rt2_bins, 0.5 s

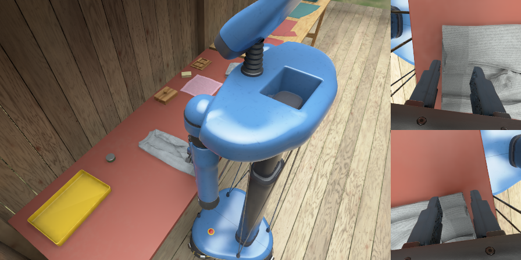R 252 -64 866, 0 0 -100, -100 0 0, 40. L 252 70 868, 0 0 -100, 100 0 0, 42. Base. Camera -314 712 2055, 45 -52 -73, -77 -63 -3

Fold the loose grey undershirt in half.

0 128 128 128 128 128 128 146 128 128 128 128 128 128 141 133 129 153
